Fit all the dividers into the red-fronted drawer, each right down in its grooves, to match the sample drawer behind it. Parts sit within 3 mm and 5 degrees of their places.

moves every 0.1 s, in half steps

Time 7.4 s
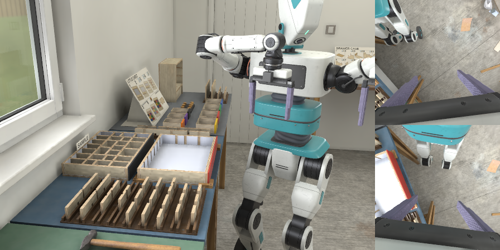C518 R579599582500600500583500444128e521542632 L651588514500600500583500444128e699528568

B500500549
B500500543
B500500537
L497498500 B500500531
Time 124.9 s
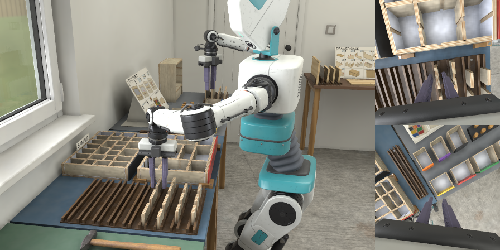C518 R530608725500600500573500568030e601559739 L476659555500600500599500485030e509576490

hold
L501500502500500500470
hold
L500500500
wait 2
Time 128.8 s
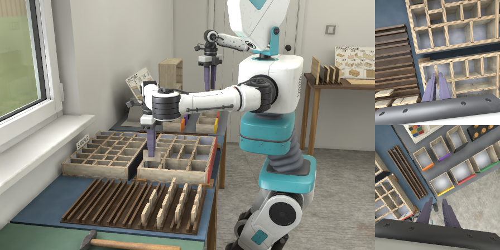C518 R530608725500600500573500568030e601559739 L466644594500600500515500599009e486573522

hold
hold
L500504500
L500508500
L500516500
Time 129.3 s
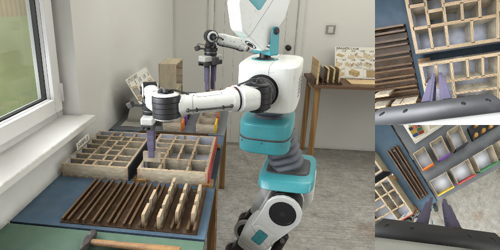C518 R530608725500600500573500568030e601559739 L466645594500600500515500599009e486573522

L500520500
L502514499
hold
hold
hold
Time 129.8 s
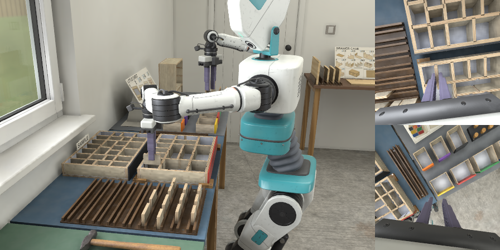C518 R530608725500600500573500568030e601559739 L466648594500600500515500599009e486575522

L498520501
L498538501
L500546500
L500542500
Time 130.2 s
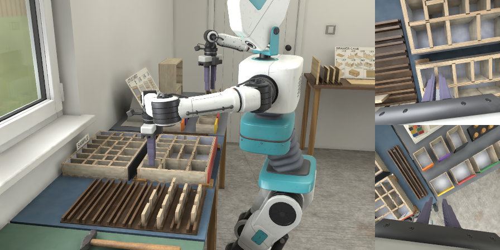C518 R530608725500600500573500568030e601559739 L466655594500600500515500599009e486578523

L500524500
L500508500
hold
hold
L500502500500500500521
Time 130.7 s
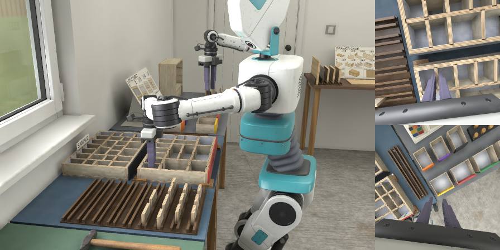C518 R530608725500600500573500568030e601559739 L466658594500600500515500599009e486579523

hold
hold
hold
hold
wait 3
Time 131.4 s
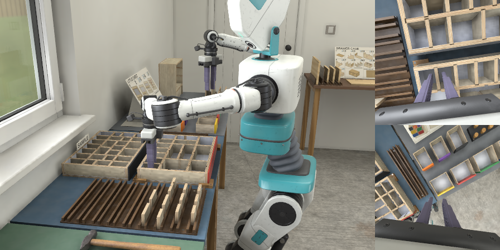C518 R530608725500600500573500568030e601559739 L466658594500600500515500599030e486579523

L500478500
L500458497
L501450489500508500500e503472488
L503456478500518500500
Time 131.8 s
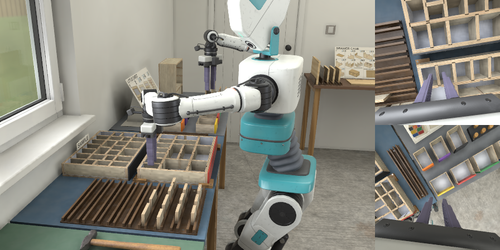C518 R530608725500600500573500568030e601559739 L466651593500600500518500598030e486575521

L503474462500528500500
L504492451499534498500
L505500448499538498500
L505500448500540500500
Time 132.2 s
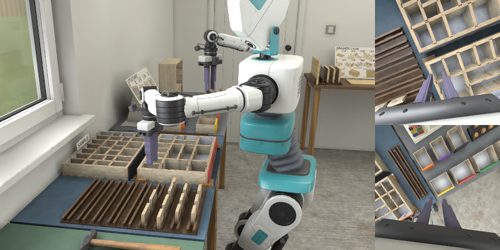C518 R530608725500600500573500568030e601559739 L467647585500600500538500593030e490574512

L505500448500538500500
L505500448499538498500
L505502448499538498500
L505502448500538500500
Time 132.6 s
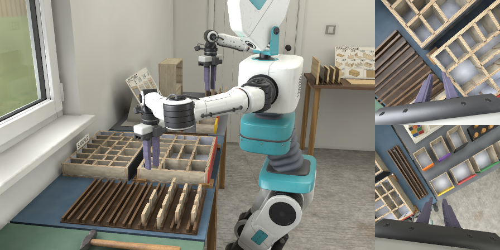C518 R530608725500600500573500568030e601559739 L468647572500600500567500575030e497574503

L506500447500538500500
L505498448499538498500
L505500448499538498500
L505500448500538500500
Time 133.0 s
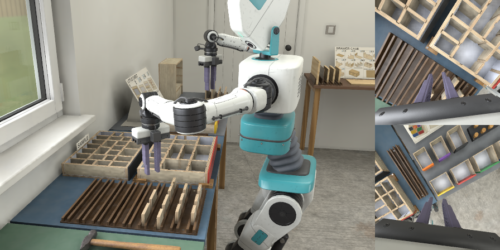C518 R530608725500600500573500568030e601559739 L470647562500600500584500555030e504574494

L505500448500538500500
L505500448500538500500
L505500448500538500500
L505500448497538500500
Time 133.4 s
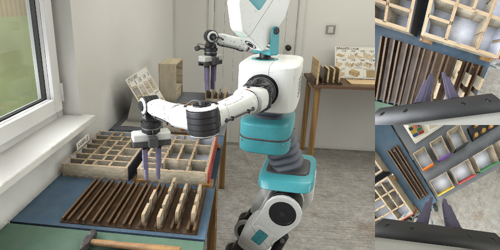C518 R530608725500600500573500568030e601559739 L471647548500600501597500525030e513573486

L505500448497538500500
L505502448500538500500
L504506451500538500500
L505510455500534500500
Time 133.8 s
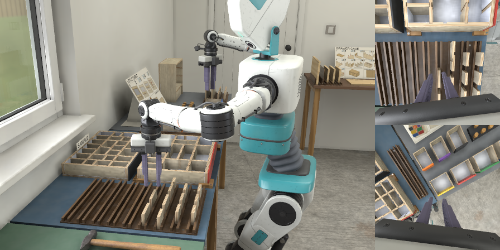C518 R530608725500600500573500568030e601559739 L472648538500600500600500499030e522573481

L503512472499522498500
L500512487
L499508496500502500500
hold
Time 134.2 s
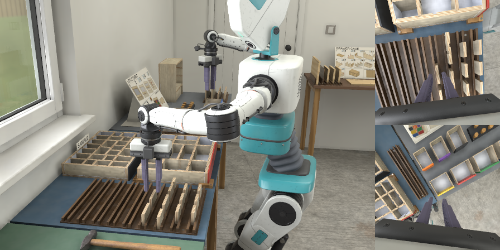C518 R530608725500600500573500568030e601559739 L472650533500600500599500485030e525573480

hold
hold
L500508500
L500518500
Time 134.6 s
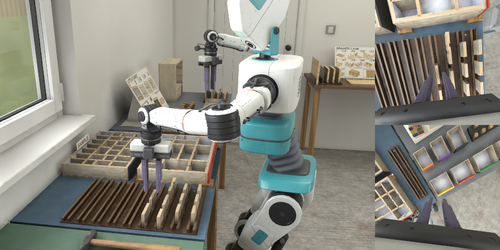C518 R530608725500600500573500568030e601559739 L472650533500600500599500485030e525573480

L500528500
L500534500
L500528500
L500520500
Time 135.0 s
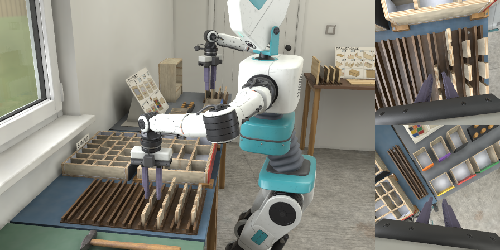C518 R530608725500600500573500568030e601559739 L473657533500600500599500485030e524574480

L500510500
hold
hold
L500500500500500500470
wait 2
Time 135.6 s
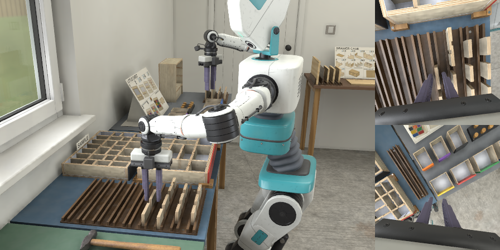C518 R530608725500600500573500568030e601559739 L472659533500600500599500485030e523574480

hold
hold
hold
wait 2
L500478500
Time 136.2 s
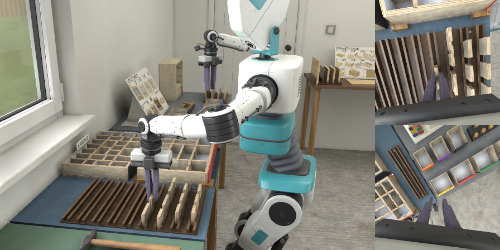C518 R530608725500600500573500568030e601559739 L472659533500600500599500485009e523574480

L501452502
L503430508500502500500
L508422519500508500500
L520446548499518498500
